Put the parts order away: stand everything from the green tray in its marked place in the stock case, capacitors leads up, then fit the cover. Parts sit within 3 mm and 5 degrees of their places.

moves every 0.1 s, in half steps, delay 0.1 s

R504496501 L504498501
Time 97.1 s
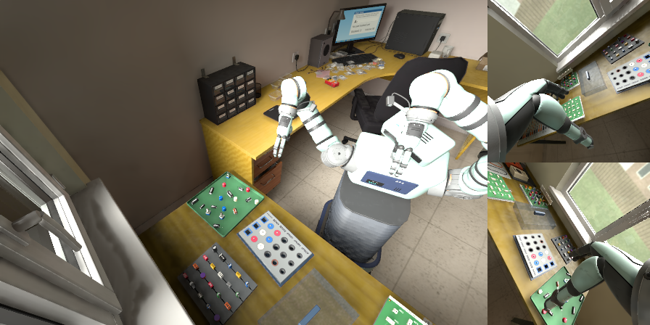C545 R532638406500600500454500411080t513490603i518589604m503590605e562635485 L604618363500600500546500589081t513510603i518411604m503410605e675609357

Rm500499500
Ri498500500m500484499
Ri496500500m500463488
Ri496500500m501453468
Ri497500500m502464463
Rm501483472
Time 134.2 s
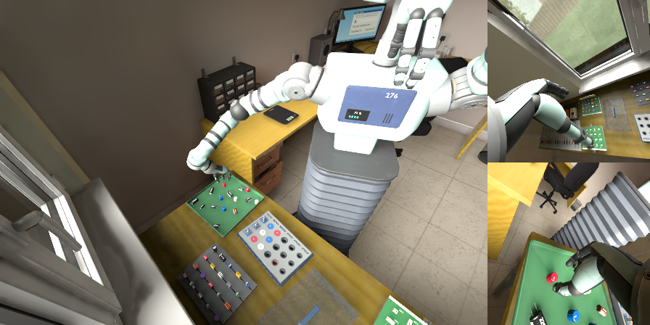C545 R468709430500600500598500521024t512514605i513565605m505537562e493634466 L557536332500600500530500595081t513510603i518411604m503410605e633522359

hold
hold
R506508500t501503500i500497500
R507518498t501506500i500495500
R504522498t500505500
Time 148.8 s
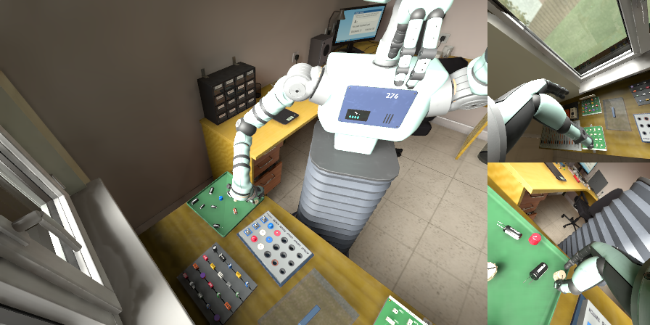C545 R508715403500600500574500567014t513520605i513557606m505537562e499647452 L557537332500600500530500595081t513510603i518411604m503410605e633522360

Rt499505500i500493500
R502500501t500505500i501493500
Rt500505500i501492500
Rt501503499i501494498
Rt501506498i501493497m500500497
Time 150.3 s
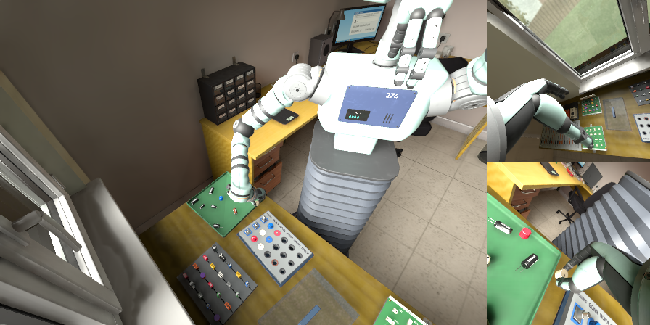C545 R509709394500600500580500560007t513523605i514549606m506537556e496645448 L557536332500600500530500595081t513510603i518411604m503410605e633522360

R514456404500534500500e491498437
R515462402498534499500e498500435
R515472405497534500500e506504434
R511504425499530502500e521514447
R509534450499524502500e533524462
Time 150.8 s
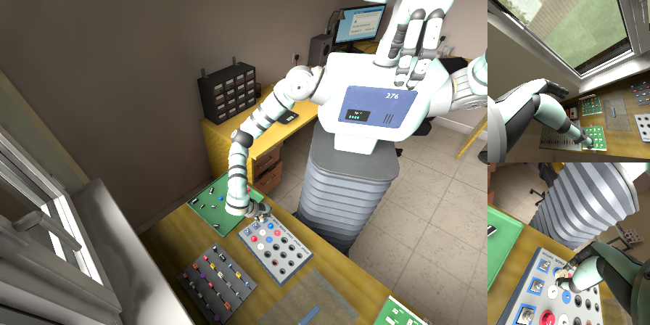C545 R512700370500600500594500534007t513523605i514549606m506537556e495645430 L557537332500600500530500595081t513510603i518411604m503410605e633522360

R506544474497516500500
R504540495497508500500
R502522504
hold
hold
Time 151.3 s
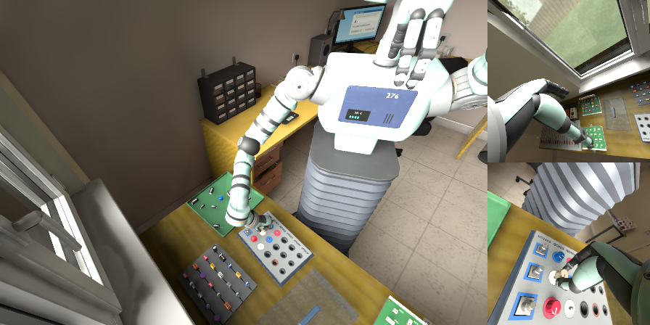C545 R513710363500600500598500521007t513523605i514549606m506537556e501650424 L557537332500600500530500595081t513510603i518411604m503410605e633522360

hold
hold
R503500500
R503502500
R502504501
R502506501
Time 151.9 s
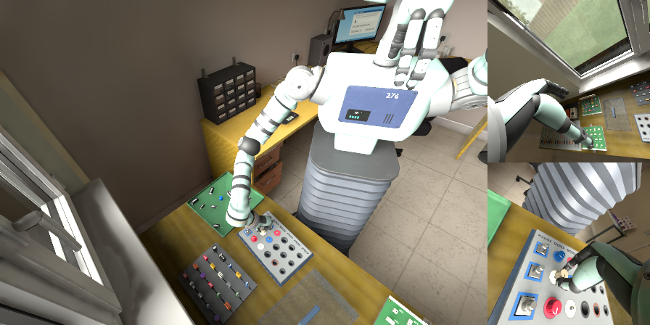C545 R513710363500600500598500522007t513523605i514549606m506537556e502650424 L557537332500600500530500595081t513510603i518411604m503410605e633522360

R503508503
R503508503
R503504503
hold
hold
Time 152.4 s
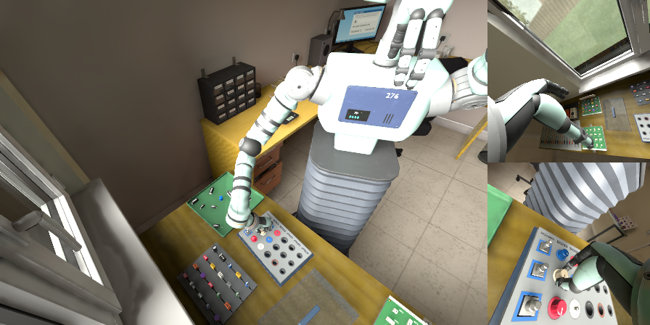C545 R513713363500600500598500522007t513523605i514549606m506537556e503651424 L557537332500600500530500595081t513510603i518411604m503410605e633522360

R503498500t501505499i500496499
Rt500502500i500498500
Rt500499500i500501500
R502496501
R502494501t500498500i500502500
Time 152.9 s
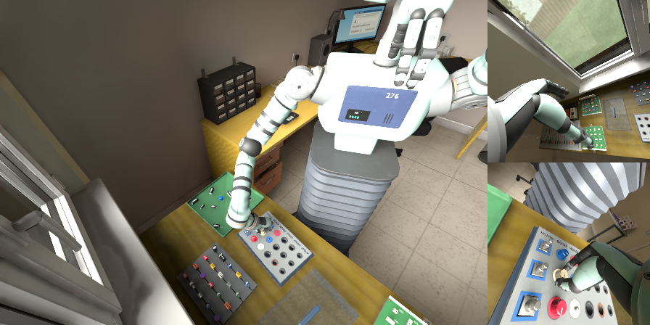C545 R513713363500600499598500522009t513522605i513550606m506537556e503651424 L557536332500600500530500595081t513510603i518411604m503410605e633522360

R502490501t500498500i500503500
R502476504t500496500i500505500
R495460512t500491500i500512500m500499502
R479460534i499513500m500500504
R462466560t500495500m500500504
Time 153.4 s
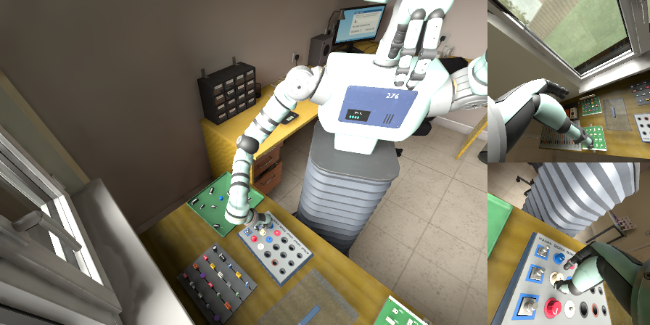C545 R511707365499600499598501522019t513516605i513558606m506536557e500649426 L557537332500600501530500595081t513510603i518411604m503410605e633522360

R453476576t500499500m500500504
R450484581t500501500e481480568
R448490582m500500502e487482565
R450496581e488478561
R448502579e492478556
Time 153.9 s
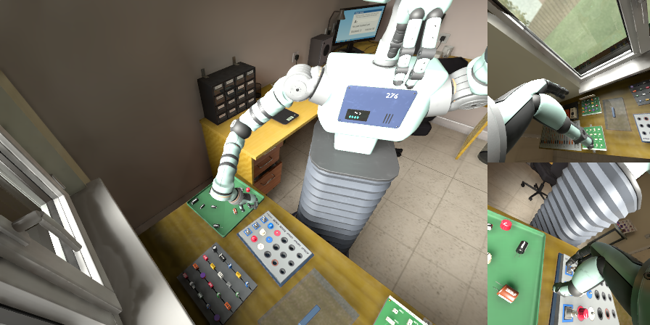C545 R497703386500600499598500521024t513513605i513565606m506536562e494643444 L557537332500600500530500595081t513510603i518411604m503410605e633522360

R448506579e497482550
R452508575e500486543
R460512566e504490532
R472518548502500501500e507500516
R485522527
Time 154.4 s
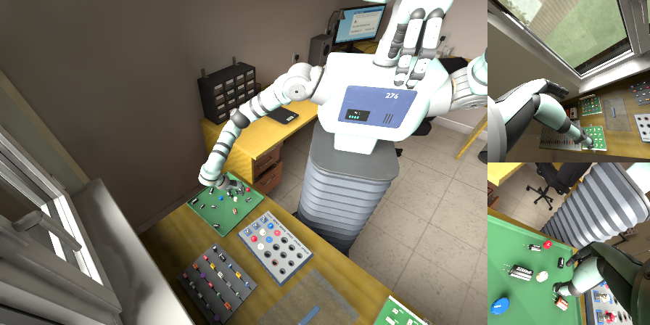C545 R484706405500600499598500521024t513514605i513565606m506536562e493639457 L557536332500600500530500595081t513510603i518411604m503410605e633522360

R495516512
hold
hold
hold
R504506501t500503500i500496500
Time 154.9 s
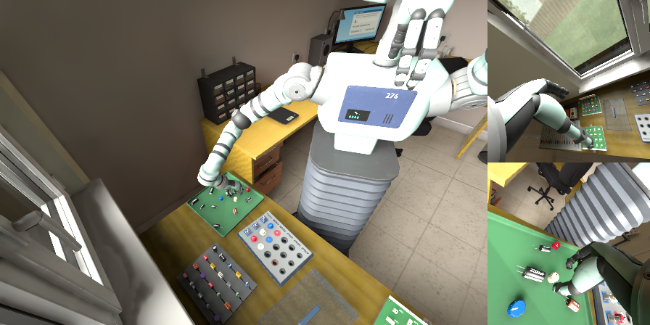C545 R483709408500600500598500521024t513514605i513565606m506536562e494640458 L557537332500600500530500595081t513510603i518411604m503410605e633522359

R504518501t500505500i500494500
R503524500t500505500i500493500
R502524501t500505500i500493500
R502518501t500505500i500493500
R503510500t500505500i500493500
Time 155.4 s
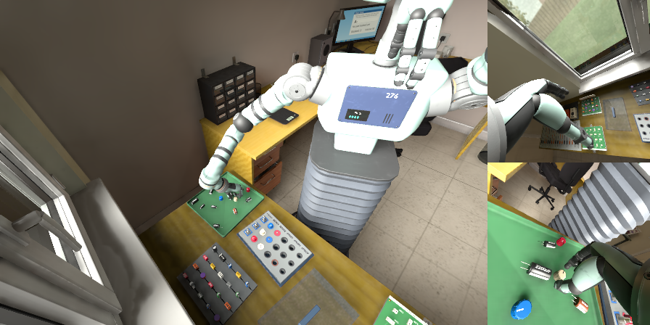C545 R483715408500600500598500521015t513519605i513557606m506536562e496643456 L557537332500600500530500595081t513510603i518411604m503410605e633522360

R504504501t500505500i501492500
Rt500505500i501492500
Rt500506499i501492499
Rt500505499i501494498
Rt501506498i501494497m500500498
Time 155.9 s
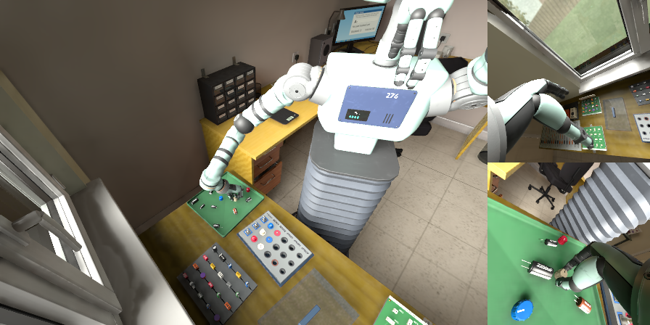C545 R483717408500600500598500521007t513523605i513550607m506536562e497644455 L557536332500600500530500595081t513510603i518411604m503410605e633522360

Rm500500497
hold
Rt500505499i500496499m500500497
hold
hold
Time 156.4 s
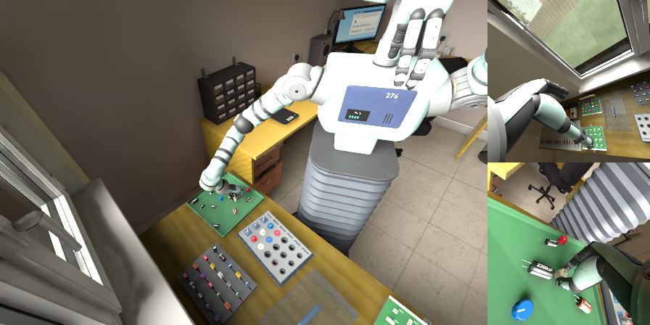C545 R483717408500600500598500521007t513524605i513550606m506537559e497644455 L557537332500600500530500595081t513510603i518411604m503410605e633522360

R506480490
R515466473
R526466448
R536468428
R540468416
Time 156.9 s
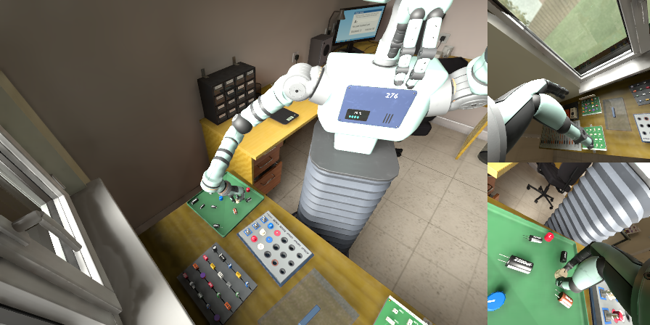C545 R487711399499600500598501522007t513524605i513550606m506537558e495643453 L557536332500600500530500595081t513510603i518411604m503410605e633522360

R541470412
R541472412e501510435
R543474410e505512430
R543480410e507510424
R544486411e514508420
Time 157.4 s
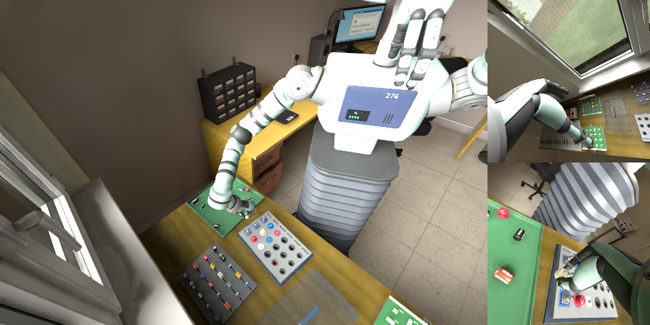C545 R498704374499600500598500522007t513524605i513550606m506537558e494644436 L557537332500600500530500595081t513510603i518411604m503410605e633522360

R544486409e519504416
R541488412e522502416
R537504423
R531520439t501506498i501494498m500500499
R519528466
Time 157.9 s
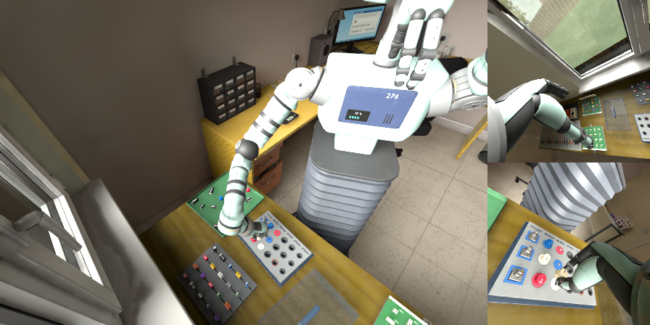C545 R508703352500600500598500522007t513524605i513550606m506537558e499646413 L557537332500600500530500595081t513510603i518411604m503410605e633522360

R508530491m500500498
R503516503
R502502504t500505499i501495499
Ri500496499
Rm500500501
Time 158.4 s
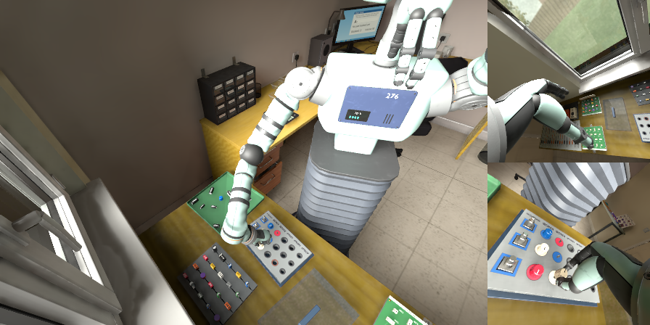C545 R510709348500600500598500521007t513524604i513550606m506537556e504647408 L557536332500600500530500595081t513510603i518411604m503410605e633522360

hold
R501500498
R501502498
R502504501
R503506503
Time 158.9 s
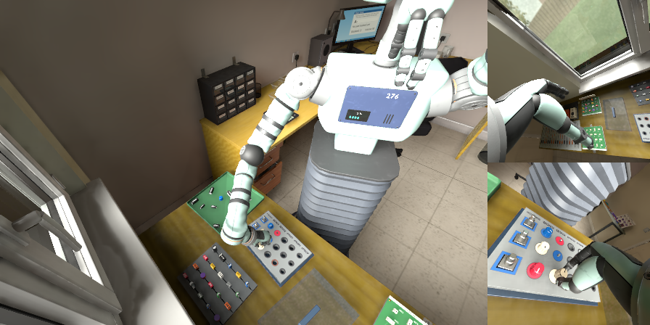C545 R510710347500600500598500522007t513524604i513550606m506537557e504647407 L557537332500600500530500595081t513510603i518411604m503410605e633522360

R503508503
R502508501
hold
hold
R502498501t500504500
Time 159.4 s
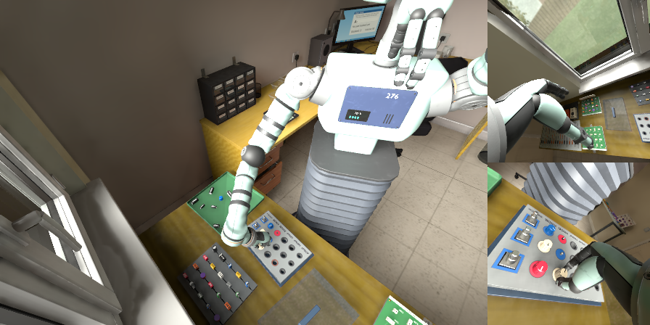C545 R510713347500600500598500521007t513524604i513550606m506537557e505647406 L557537332500600500530500595081t513510603i518411604m503410605e633522360

Rt500502500i500498500
Rt500499500i500501500
Ri500501500
R502494501t500498500i500502500
R502490501t500498500i500503500
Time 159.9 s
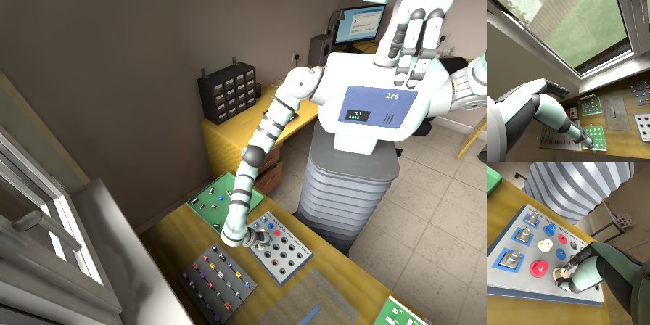C545 R510713347500600500598500521008t513523605i513551606m506537557e505647406 L557537332500600500530500595081t513510603i518411604m503410605e633522360

R500472506t500495500i499505500
R493456515t500490500i500512500m500500502
R474460543i500512499
R452474572t500495500
R443486585t500499500m499500504
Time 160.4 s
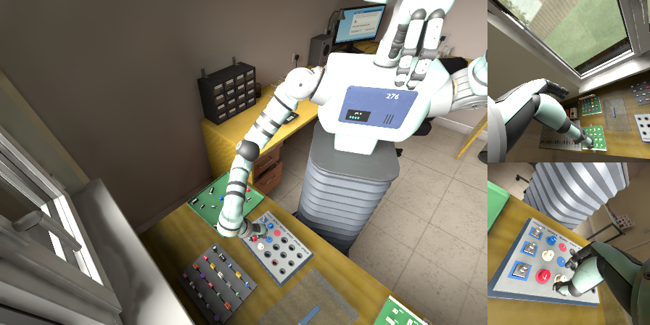C545 R505705354499600500598501521023t513513605i513563606m506537558e500646413 L557537332500600501530500595081t513510603i518411604m503410605e633522360

R439492590
R437492589
R440494588m500500501e482486564
R440500588e489488559
R440506588
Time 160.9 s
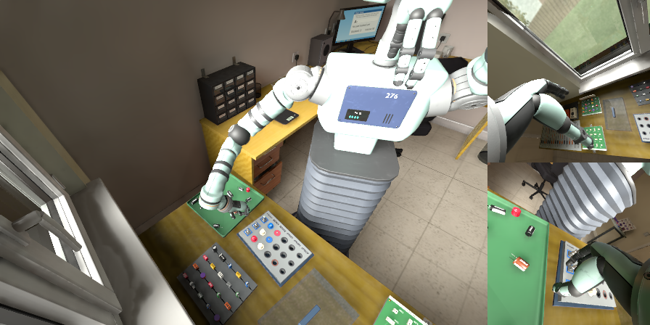C545 R487704378500600499598500521025t513513605i513565605m505536562e492643433 L557536332500600500530500595081t513510603i518411604m503410605e633522360

R440508588
R439508587
R443508582
R449508575
R461508558
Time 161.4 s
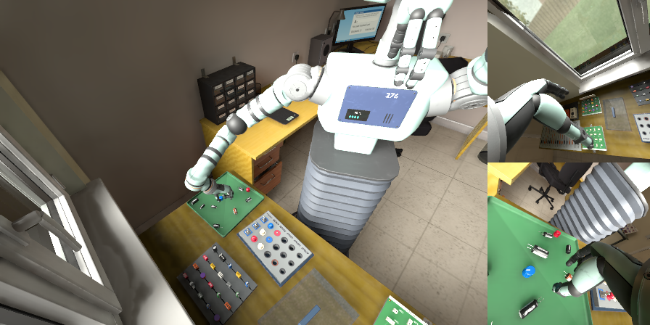C545 R470707402500600499598500521025t513513605i513565605m505536562e490638447 L557536332500600500530500595081t513510603i518411604m503410605e633522360

R475510542
R489504522
hold
R502496501
hold
R502498501t500503500i500498500
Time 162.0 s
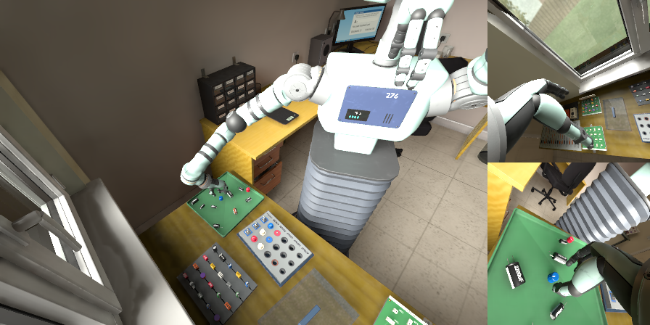C545 R465709409500600500598500521025t513513605i513565605m505536562e489637449 L557537332500600500530500595081t513510603i518411604m503410605e633522359

R504508501t500505500i500495500
R506518502t500505500
R504522501t500505500i500496500
R503522500t500505500i500496500
R502518501t500505500i500496500
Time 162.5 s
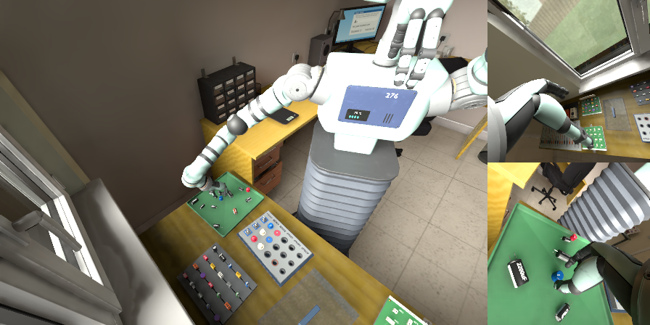C545 R465714410500600500598500521017t513519605i513560605m505536562e490639447 L557537332500600500530500595081t513510603i518411604m503410605e633522360

R502512501t500505500i500496500
Rt500505500i500496500
R504498501t500505500i500496500
Rt500505500i500496500
Rt500505500i500496500
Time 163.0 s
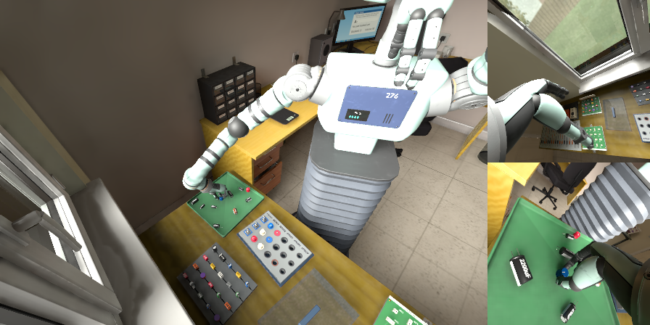C545 R465717410500600500598500521007t513526605i513555605m505536562e491641445 L557537332500600500530500595081t513510603i518411604m503410605e633522360

Rt500502499i500498499
Rt500505498i500495498m500500498
Rm500500497
Rt500507498i501494499
Rm500500497
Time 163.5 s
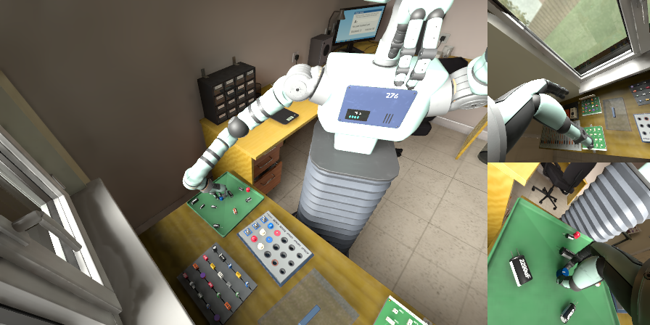C545 R465717410500600500598500521005t513527604i513554605m505537560e491641445 L557537332500600500530500595081t513510603i518411604m503410605e633522359

Rt500506499
R502494501m500500497
R504476498
R512458489
R534458469
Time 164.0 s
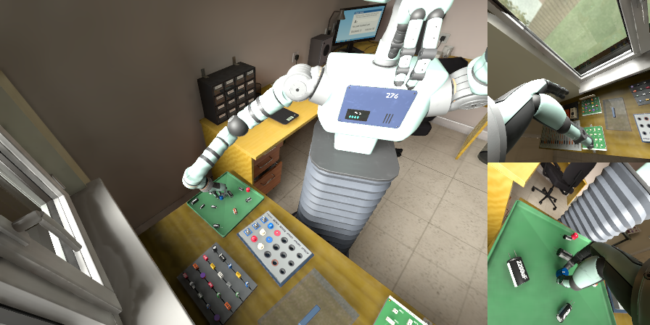C545 R466714409499600500598501521005t513527605i513554605m505537556e491640446 L557537332500600500530500595081t513510603i518411604m503410605e633522360

R556464447e503504503
R566470432
R572474428
R572476428
R572478428
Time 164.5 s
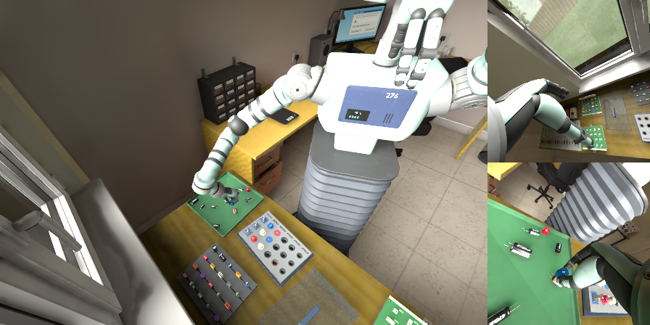C545 R482705393499600500598501522005t513527605i513554605m505537556e491640446 L557537332500600500530500595081t513510603i518411604m503410605e633522359

R572482428
R572486428
R572490428e520524446
R574492426
R574492426
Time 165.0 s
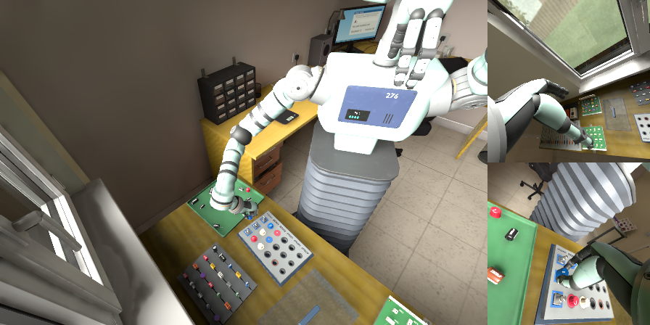C545 R499702374499600500598501522005t513527605i513554605m505537556e494644435 L557537332500600500530500595081t513510603i518411604m503410605e633522360

R571496429
R562508440
R549522452
R531530474
R512532492
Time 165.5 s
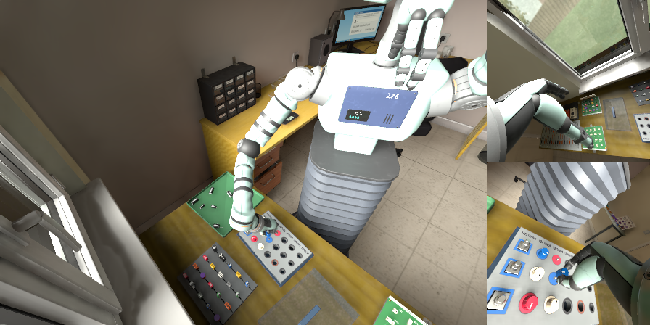C545 R517706355500600500598500522005t513527605i513554605m505537556e501649419 L557537332500600500530500595081t513510603i518411604m503410605e633522360

R503518500
hold
hold
hold
R503498503
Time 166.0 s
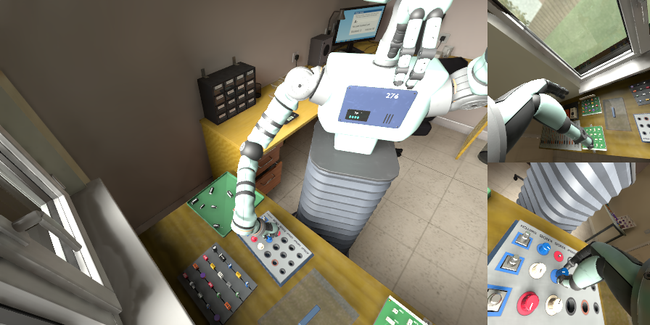C545 R518710355500600500598500521005t513527605i513554605m505537556e504650417 L557536332500600500530500595081t513510603i518411604m503410605e633522360

hold
R502500501
R502504501
R502506501
R502508501
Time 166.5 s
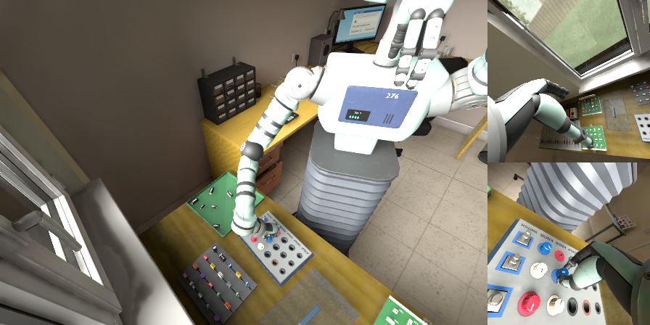C545 R518711355500600500598500521005t513527605i513554605m505537556e504651417 L557537332500600500530500595081t513510603i518411604m503410605e633522360

R502508501
hold
R503498500
hold
hold
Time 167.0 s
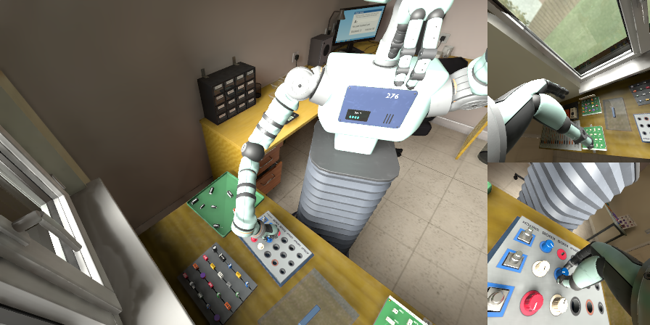C545 R518713355500600500598500521005t513527605i513554605m505537556e505651416 L557537332500600500530500595081t513510603i518411604m503410605e633522360

R503498503t501505499i500495499
Rt500502499i500498499
R502498501t500499500i500501500
hold
R503496500t500498500i500502500
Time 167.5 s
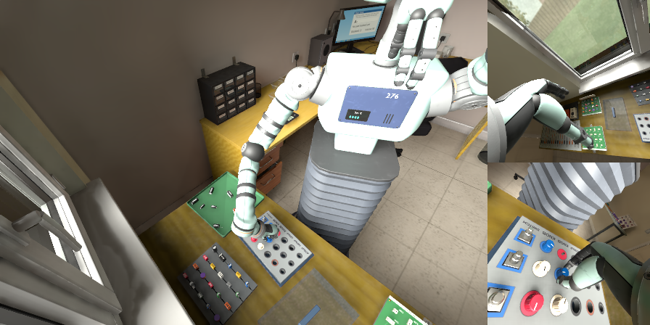C545 R518713355500600500598500521007t513526605i513555605m505537556e505651416 L557537332500600500530500595081t513510603i518411604m503410605e633522360

R502490501t500498500i500503500
R500472506500504500500t500495500i500505500e494500510
R498458514500510500500t500489500i500510500m500500502
R489462543500520500500i500508500m500500504
R480474572500530500500i500505500m500500505
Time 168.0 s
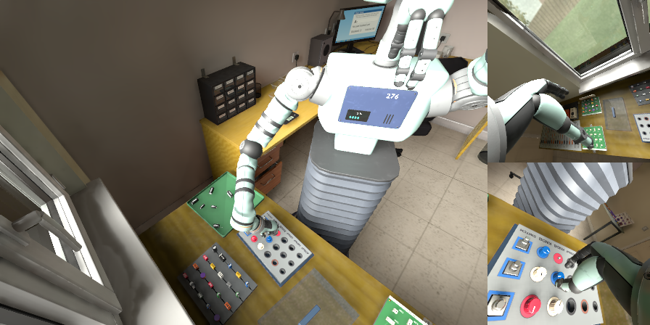C545 R517707357500600500599501516018t513519605i513562605m505536557e503651420 L557537332500600501530500595081t513510603i518411604m503410605e633522360

R478484584500534500500i500501500m500500504
R478492584501536498500
R476494580501536498500e509496597
R477494576500536500500m500500501
R480498575500536500500
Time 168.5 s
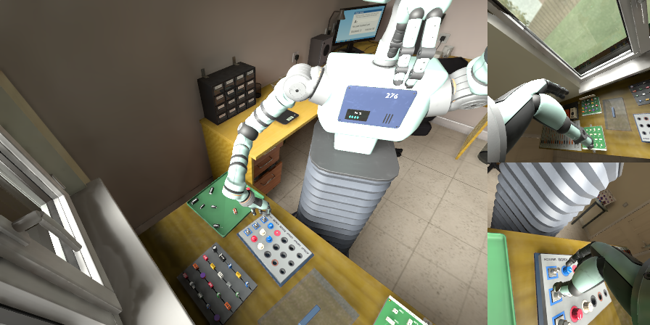C545 R510704379500600500598500482024t512514605i513565605m505536562e501650447 L557536332500600500530500595081t513510603i518411604m503410605e633523360

R482500574501536498500
R479502574501536498500
R477506576502534501500e541488575
R479508577502534501500
R481508578500536500500
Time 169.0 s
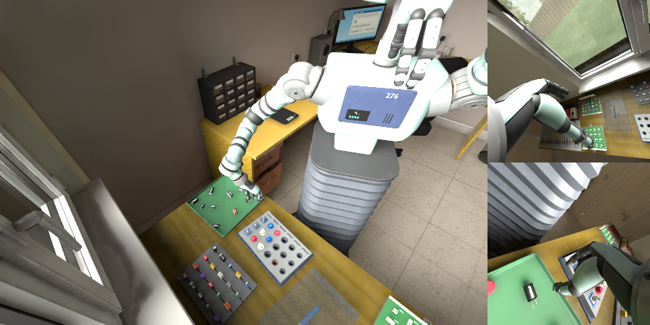C545 R504705400500600500587500450024t512514605i513565605m505536562e509646471 L557536332500600500530500595081t513510603i518411604m503410605e633523360

R479510580500534500500
R479510577500532500500
R482510564502524501500
R488510545502516501500e530498520
R495506522
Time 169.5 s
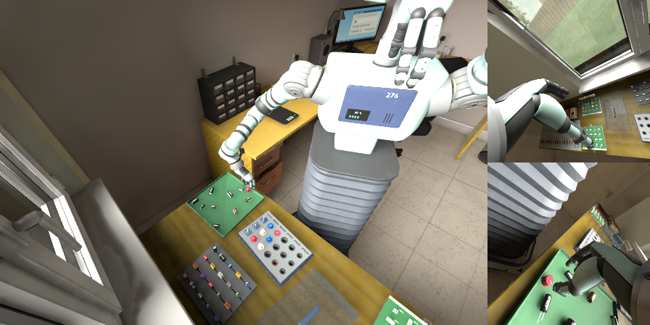C545 R498708419500600500569500428024t512514605i513565605m505536562e521641487 L557536332500600500530500595081t513510603i518411604m503410605e633522360

hold
hold
hold
hold
hold
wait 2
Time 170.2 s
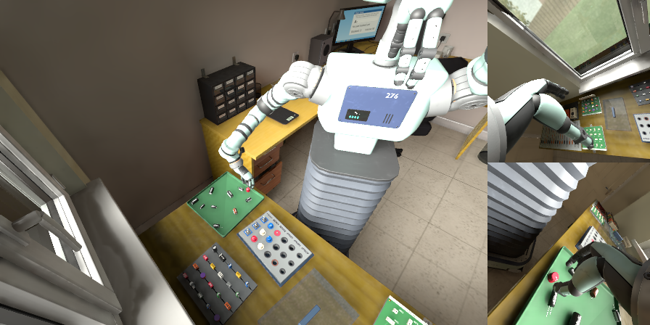C545 R497709421500600500568500426024t512514605i513565605m505536562e523642488 L557536332500600500530500595081t513510603i518411604m503410605e633523360

hold
R504508498t500506500i500495500
R504518498
R504524498t500506500i500495500
R503524500t500505500i500495500
R503518500t500505500i500495500
